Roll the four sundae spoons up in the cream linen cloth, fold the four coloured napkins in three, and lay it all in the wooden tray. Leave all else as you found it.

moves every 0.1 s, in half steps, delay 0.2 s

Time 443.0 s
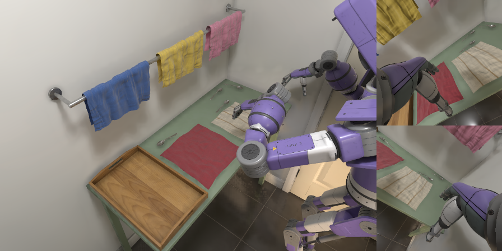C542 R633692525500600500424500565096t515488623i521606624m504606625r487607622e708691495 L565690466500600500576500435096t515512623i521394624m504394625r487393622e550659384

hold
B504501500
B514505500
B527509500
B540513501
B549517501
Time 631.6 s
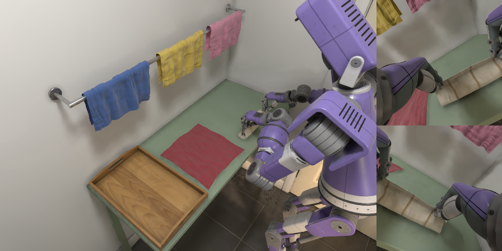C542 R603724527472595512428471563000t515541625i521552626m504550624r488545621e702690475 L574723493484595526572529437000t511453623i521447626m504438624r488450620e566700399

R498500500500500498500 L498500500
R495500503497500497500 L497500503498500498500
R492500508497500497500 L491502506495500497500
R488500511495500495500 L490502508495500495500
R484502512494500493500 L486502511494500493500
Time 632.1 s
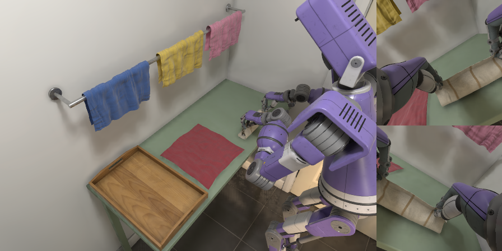C542 R602724527474596511427473563000t515541625i521552626m504550624r488545621e701691476 L574723494485596524572528437000t511453623i521447626m504438624r488450620e566700399

R483504514494500491500 L483504514494500491500e489490517
R481504514492500492500 L481506516492500492500e488488519
R481506516492500492500 L481508516492500492500
R481506516492500492500 L481508516492500492500
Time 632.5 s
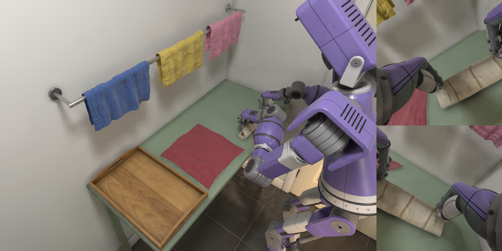C542 R599725530479598507426480564000t515541625i521552626m504550624r488545621e697691482 L571724496490598520574521436000t511453623i521447626m504438624r488450620e565698402

R481508516492500492500 L481510516492500490500
R479512517492500490500 L481512516494500489500
R481514516494500489500 L479514517494500491500
R481516514494500491500 L481516516492500492500
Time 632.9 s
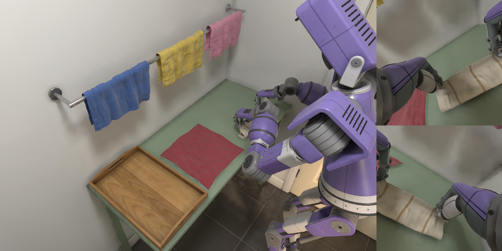C542 R595727533485599501425489565000t515541625i521552626m504550624r488545621e690692489 L567726500497599514575511435000t511453623i521447626m504438624r488450620e563696406

R481516514492500492500 L481516516492500492500
R481518516492500492500 L481518514492500492500
R483518516492500492500 L483518514494500491500
R485516514494500493500 L486516513494500493500
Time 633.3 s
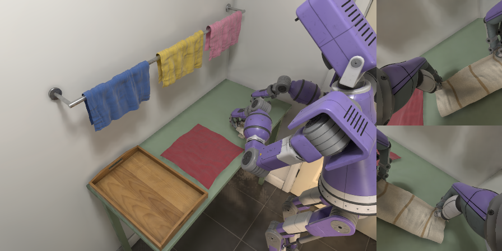C542 R591730537493600495425498566000t515541625i521552626m504550624r488545621e682692494 L563730503503600508575502434000t511453623i521447626m504438624r488450620e563694409

R488512509495500495500 L488512511495498495500
R491508506497500497500 L492508508497500495500
R495506503497500497500 L495506503
R498502502
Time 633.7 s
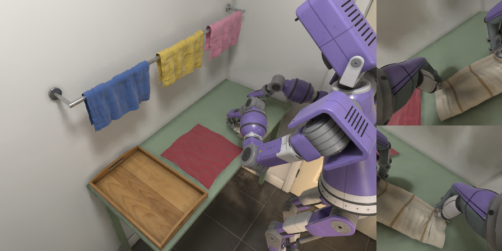C542 R588733539497599490425505566000t515541625i521552626m504550624r488545621e676692497 L560733506509600503576496435000t511453623i521447626m504438624r488450620e563693413

R500500502500500500500
L500500500
hold
R500502500 L500502500
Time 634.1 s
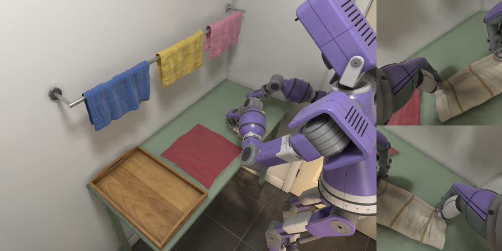C542 R588734539498599490425506566000t515541625i521552626m504550624r488545621e675692497 L560734506510599503575495434000t511453623i521447626m504438624r488450620e562692413

R500506500 L500506500
R500512500 L502512500498500500500
R500514500 L502514500
R500514500 L502512500
R500510500 L502510498
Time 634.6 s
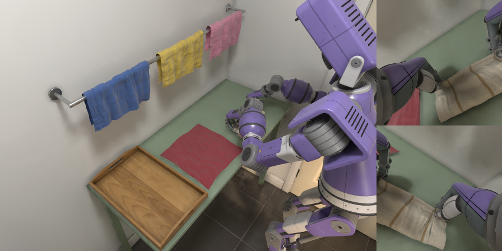C542 R588735540498599490425506566000t515541625i521552626m504550624r488545621e675692497 L560735506510600503575495434000t511453623i521447626m504438624r488450620e563693413

R500508500 L502508498
hold
L500502500
R500500500
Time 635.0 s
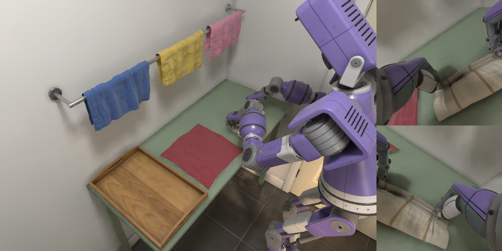C542 R588737539498599490425506566000t515541625i521552626m504550624r488545621e674693496 L560737505509600503575495434000t511453623i521447626m504438624r488450620e563693413

hold
hold
R495500505502500502500 L495498505502500502500
R490498508503500503500t501510496i499494498m500502500r499504500 L490498508t505495498i499507497m500499500r500496501
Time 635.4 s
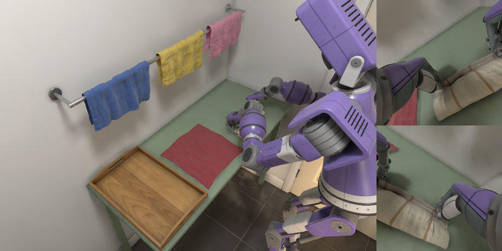C542 R588738539498599490425506566000t515541625i521552626m504550624r488545621e674693496 L560738505509600503575495434000t511453623i521447626m504438624r488450620e563693413

R488498509503500503500t500494499i500510501m500514501r498517502 L488498511503500503500t504512501i500492500m500492501r499487502e491492506
R488500509503500503500t500479500i500520501m500522501r499526501 L488500511503500503500t504526502i500480500m500487501r500476501
R490498510503500503500t501476500i500523500m501517500r499527501 L488500509503498503500t504530502m500487501r500482500
R490496510503500503500t500482500i500517498m500514500r501515499 L488496511503500503500i500484499
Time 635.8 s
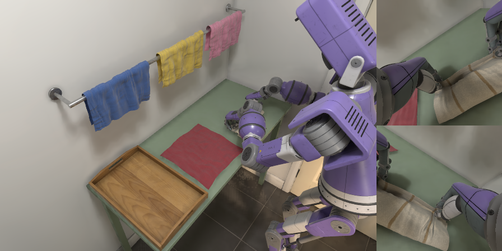C542 R586737541497600491425503566000t514540624i521553626m504554625r487551622e673693496 L559737507508600504575497434000t511454623i521446626m504436624r487444621e563692413

R490494508i500509498m500508500r501507499 L490492510r500494500
R489490506 L492490508502500502500t500503500
R493484506502500502500 L493484504
R497480503503500503500 L496478501503500503500
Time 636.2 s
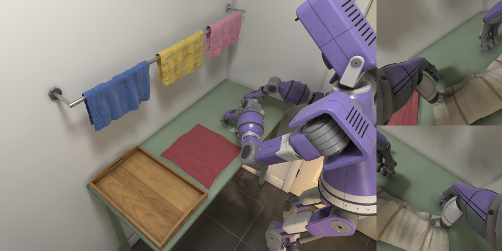C542 R584737543494600493425500566043t515517624i521576626m504575625r487576622e671693497 L556736509506600506575499434044t515483625i521424625m504423625r487426622e562691415

R502474500505500505500 L500476498503500505500
R507474494505500505500 L507474496506500507500
R512474491506500507500 L512474491506500507500
R517476486506500507500 L517476486506500507500
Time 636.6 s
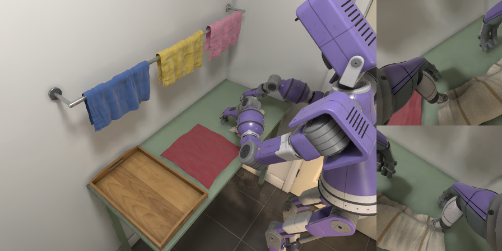C542 R583732544492600495425497566046t515516624i521577625m504577625r488577622e672693497 L555732510503600508575503434046t515484625i521423625m504423625r487423622e561691415

R522480481506500507500 L522480481506500507500
R524484480506500507500 L524486478506500507500
R515492486 L515492486
hold
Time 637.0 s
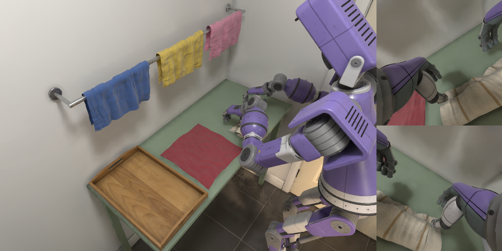C542 R586727541487599500425491565046t515516624i521577625m504577625r488577622e678692495 L558727507498599513575510435046t515484625i521423625m504423625r487423622e561693411

hold
hold
R500500498t500498500i500503500m500502500r500503500 L502500500
R501500494t500497500m500503500 L505500497
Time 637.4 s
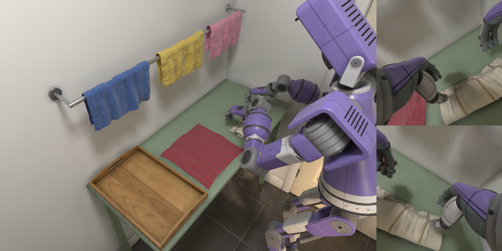C542 R588726539486599501425488565046t515516624i521577625m504577625r488577622e681692494 L560726506496599514575512435046t515484625i521423625m504423625r487423622e562694410

R502500489r500503500 L507502496
R500502484 L509502494500500498500
R502502479498500498500 L514500491e499500496
R503500475 L516502488498500498500e499502496
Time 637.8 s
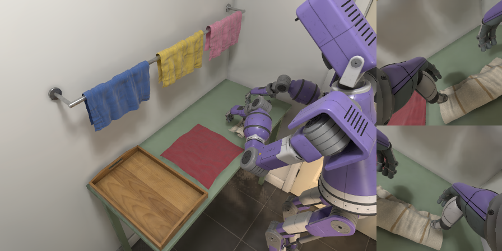C542 R588726538486599501425488565051t515514624i521580625m504580625r488580622e682693493 L561726505496599514575512435046t515484625i521423625m504423625r487423622e562694410

R502500473498500498500 L518502490498500498500
R502504473497500497500 L518504490497500497500
R503504477 L516502490
R504504479499500496500 L514504491497500497500
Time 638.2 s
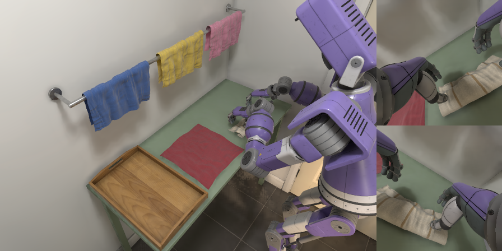C542 R588726533487599500425490565051t515514624i521580625m504580625r488581622e683694491 L565726503498599513575510435046t515484625i521423625m504423625r487423622e563695409

R507504484497500497500 L512506491
R508506488497500497500 L510506492497500497500
R508510492497500497500 L508510492497500497500
R507514494495500495500 L507514494495500495500
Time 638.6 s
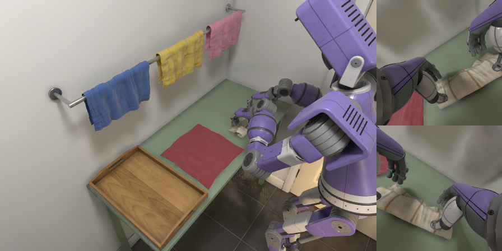C542 R589727528489599498425493566051t515514624i521580625m504580625r488581622e683694489 L568727501500599511575507435046t515484625i521423625m504423625r487423622e564696408

R505518497495500495500 L505516495495500495500
R503518497497500497500 L503516497497500497500
R502516498 L502516498
R500514498498500498500 L500516500500500498500
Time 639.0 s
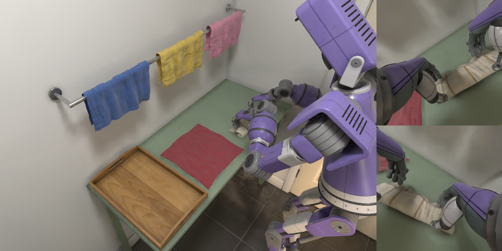C542 R591730527492600495425497566051t515514624i521580625m504580625r488581622e684694489 L570730499503600508575503434046t515484625i521423625m504423625r487423622e565696407

R500514500 L500516500
R500514500 L500514500
R500516500 L500514500
R500514500 L500514500
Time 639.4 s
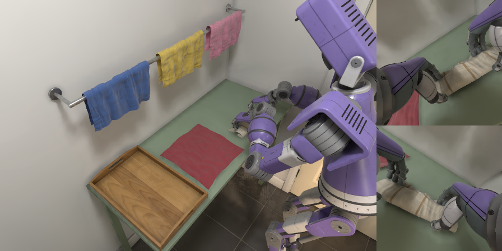C542 R591733526493600494425499566051t515514624i521580625m504580625r488581622e683695488 L570733499505600507576501434046t515484625i521423625m504423625r487423622e566697407

R500512500 L500514500
R500512500 L500512500
R500510500 L500510500498500500500
R500508500 L500506500
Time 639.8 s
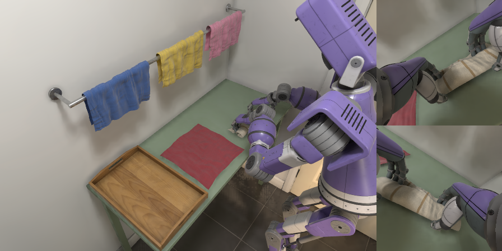C542 R591736526493600494425499566051t515514624i521580625m504580625r488581622e683695487 L570736499505600507576501434046t515484625i521423625m504423625r487423622e566697406

L500504500
R500504500
hold
hold
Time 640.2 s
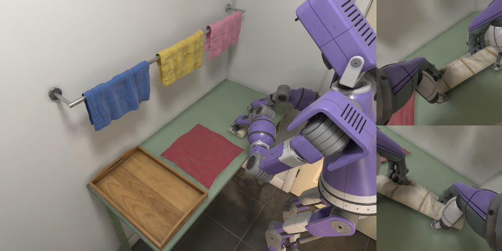C542 R591738526493600494425499566051t515514624i521580625m504580625r488581622e683696487 L570738499505600507575501434046t515484625i521423625m504423625r487423622e567698406

Ri499501500
hold
hold
R500502502t500502500i500498500m500499500r500498500 L498502502502500500500t500496500i500501500m500502500r500502500
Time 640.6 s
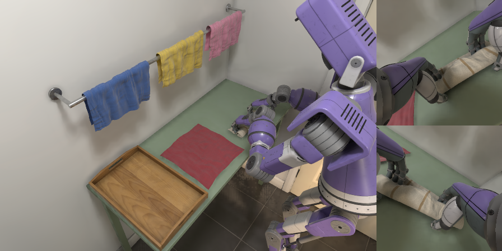C542 R591738526493600494425499566052t515514624i521580625m504580625r488581622e683696487 L570738499504600507576501434046t515484625i521423625m504423625r487423622e567698406

R498502502502500502500t500505500i500495500m500495500r500495500 L498502502502500502500t500493500i500505500m500505500r500505500
R497502503r500495500 L497502503m500505500r500505500e494496501
Rt500504500i500495500m500495500r500495500 Lt500494500i500505500m500505500r500505500
R497502503t500504500i500495500m500495500r500495500 L497500503t500495500i500505500m500505500r500505500
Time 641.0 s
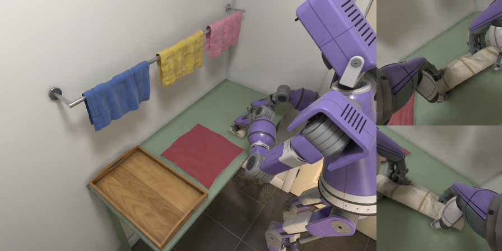C542 R591739527493600495425498566048t515515624i521579625m504578625r488579622e683696487 L570738499504600508576502434041t515480625i521425625m504425625r487425622e567698406

Ri500495500m500495500r500495500 Lt500495500i500505500m500505500r500505500
Rt500504500i500494500m500496500r500495500 L498500502t500495500i500505500m500505500r500506500
Rt500504500i500494500m500496500r500495500 Lt500494500i500505500m500506500r500506500
Rt500504500i500494500m500496500r500495500 Lt500493500i500506500m500506500r500506500
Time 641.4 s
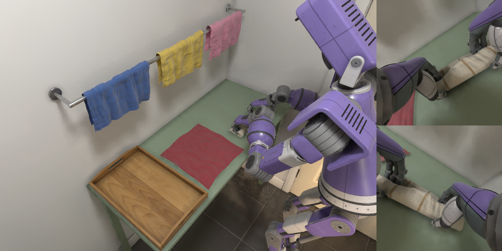C542 R590739527493600495425498566038t515519624i521573626m504572625r488572622e682696487 L569738500504600508575502434028t515474625i521431625m504431626r487432622e566697406

Rt500505500i500494500m500496500r500495500 Lt500496499i500506500m500507499r500506500
Rt500505500i500493500m500496501r500495500 Li500507500m500507499r500506500
Rt500506500i500493500m500496501r500495500 Li500508499m500507499r500506500
R498502502t500507499i500493499m500495500r500494500 Li500509499m500506499r500506500
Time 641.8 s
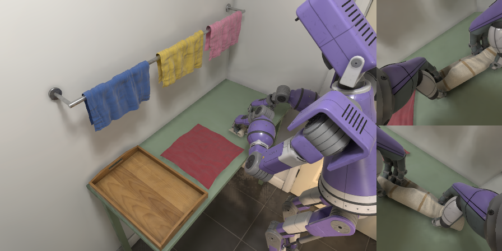C542 R591739527493600495425498566031t515521625i521567626m504567625r488566622e682696487 L569738500504600508575502434024t515474626i521434626m504436626r487439622e566697406

Rt500507500i500491499m500494500r500494500 Li500504499m500507499r500506500
R500502500t500503500i500491499m500494500r500494500 Lt500495499r500506500
Ri500492499m500495500r500494500 Lm500506499r500506499
Ri500492499m500494500r500494500 Lt501491499i499505499m500502499r500500499
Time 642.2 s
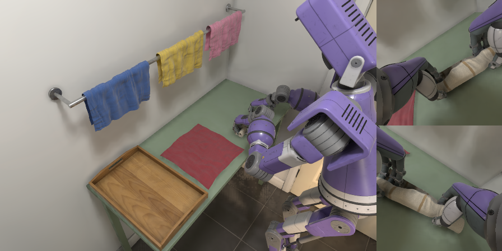C542 R590739527493600495425498566022t515524625i521560626m504562625r488559622e682696487 L569738500504600508576502434022t515477625i522439627m504441626r487447622e566697407

Ri500492499m500494500r500494500 Lt501486497i499507498m500503498
Ri500492499m500494500r500494499 Lt501485497
Ri500492498m500494500r500495499 Li500507498m500504498
Rt500505499i500496499m500494500
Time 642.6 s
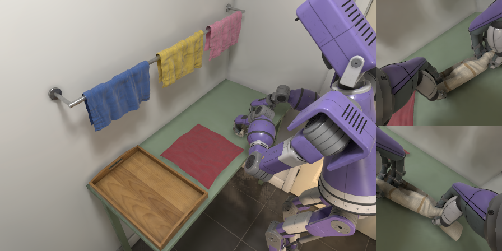C542 R590738527493600495425498566018t515522625i521555627m504555626r488552622e682696487 L569738500504600508575502434020t515476625i521440626m504442626r487450621e566697407

Rt500510499i499496499m500498500
Rt501515497i499495498m500498498
Rt501519496i499492497m501497497 L500506498
L500508498
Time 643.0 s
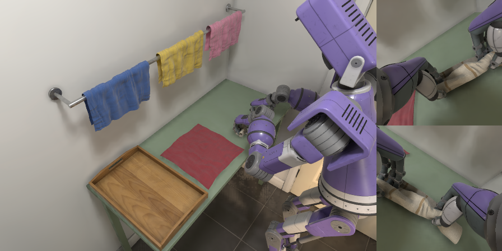C542 R590738527493600495425498566014t515522625i522551626m504551626r488547621e682696487 L569738500504600508575502434019t514475625i521440626m504443626r487449621e566697407

R502502500t501514497i499492497m500496498 L500508498500500500500
R502500500
R500500500 L500506498
R500498500 L500504498
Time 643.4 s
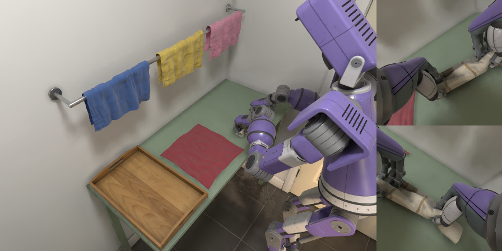C542 R590738527493600495425498566012t515525625i522552626m504552626r487547621e682696487 L569738500504600508575503434019t514475625i522440626m504443626r487449621e566697406

R500496500 L500502498
R500492500 L500500498
R500490500 L498496498
R500486502t501515497 L498492498
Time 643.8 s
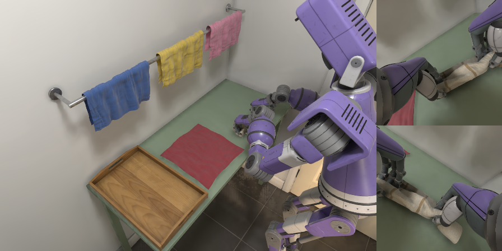C542 R590738527493600495425498566012t515525625i522552626m503552626r487547621e682696487 L569738500504600508575502434018t514474625i522440626m504443625r487449621e566697406

R500484502t501516497i499491497 L500488500
R500482500t501517496i499490496m501495498 L500484500t501492498i499505498r500501500
R500480500t501518496 L500480500t500494499m500502500
R500478500i498489496 L498478500t500495499i500503500
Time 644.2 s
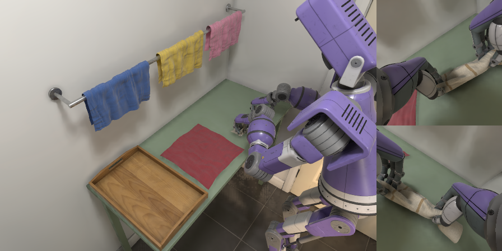C542 R591735527493600495425498566012t515525625i522552626m503552626r488547621e683695488 L569736500504600508575502434005t515465623i521445625m504446624r487449621e566697406

R502478500 L498478502t500495498i500504499m500502499
R502480498 L500480502t501494498i500505499m500503499r500502500
R500482498m501494498 L500482500
R500484500 L498484500
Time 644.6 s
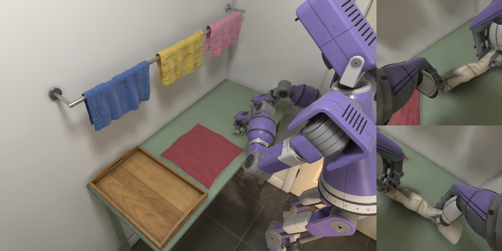C542 R591731527493600495425498566012t515526625i521553626m504552626r488547621e683695489 L569731500504600508575502434000t515462623i521447624m504447624r487450621e565696407

R502486500 L498486500i500505498
R502488500i499488496m500494497 L500490502t500493498m500502500
R502492500 L500494502
L500496500r500501500
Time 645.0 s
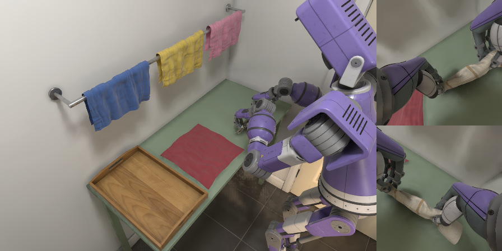C542 R591727527493600495425498566012t515526625i521552626m504552626r488547621e683694490 L568728500504600508575502434000t516462623i521448625m504449624r487451621e564696408

R500498500
Lt500492498i499505498
hold
Li499506498m500502499
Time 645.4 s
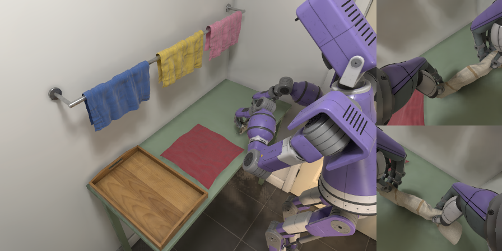C542 R591726527493600495425498566012t515525625i521552626m504552626r488547621e683694490 L568727500504600508575502434000t516462623i521448625m504449625r487452621e564695408

Lr500501500
Lm501503499
hold
Lt501492497
Lm500503499
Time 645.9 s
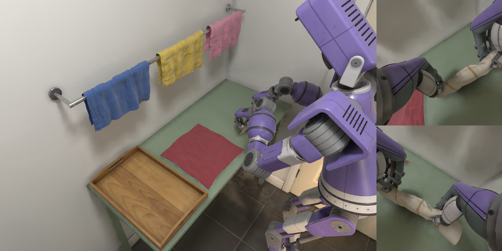C542 R591726527493600495425498566012t515525625i521552626m504552626r488547621e683694490 L568727500504600508575502434000t515462623i521447625m504449625r487453621e564695408

R498500500 L498502500
R496502501 L497502503i500507498
R495506505 L493506506
R492510508 L492508508
R488512511 L488512511
